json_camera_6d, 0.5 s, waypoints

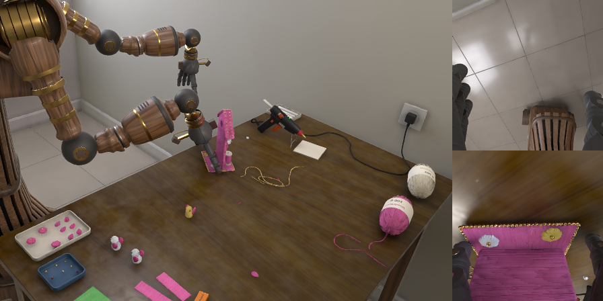R -50 20 1462, 30 73 61, -31 -53 79, 126, tips 0 -76 145, 23 98 134, 0 74 147, -23 101 131. L -165 -272 1919, -9 84 53, 40 52 -76, 126, tips 0 76 145, 23 -74 147, 0 -74 147, -23 -74 147. Camera 814, 9 -84 -53
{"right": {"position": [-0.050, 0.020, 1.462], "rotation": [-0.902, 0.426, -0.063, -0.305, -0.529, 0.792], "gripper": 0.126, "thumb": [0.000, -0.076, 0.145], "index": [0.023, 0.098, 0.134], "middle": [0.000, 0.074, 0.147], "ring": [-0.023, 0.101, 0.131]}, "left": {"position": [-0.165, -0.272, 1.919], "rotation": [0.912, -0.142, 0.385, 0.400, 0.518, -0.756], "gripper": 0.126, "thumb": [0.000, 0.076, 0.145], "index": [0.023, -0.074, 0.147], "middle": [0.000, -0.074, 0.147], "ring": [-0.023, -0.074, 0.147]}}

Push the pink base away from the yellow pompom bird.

{"right": {"position": [-0.053, 0.008, 1.481], "rotation": [-0.922, 0.388, -0.012, -0.238, -0.540, 0.808], "gripper": 0.118, "thumb": [0.000, -0.072, 0.147], "index": [0.023, 0.102, 0.129], "middle": [0.000, 0.073, 0.147], "ring": [-0.023, 0.103, 0.128]}, "left": {"position": [-0.164, -0.272, 1.919], "rotation": [0.912, -0.142, 0.385, 0.399, 0.518, -0.757], "gripper": 0.126, "thumb": [0.000, 0.076, 0.145], "index": [0.023, -0.074, 0.147], "middle": [0.000, -0.074, 0.147], "ring": [-0.023, -0.074, 0.147]}}
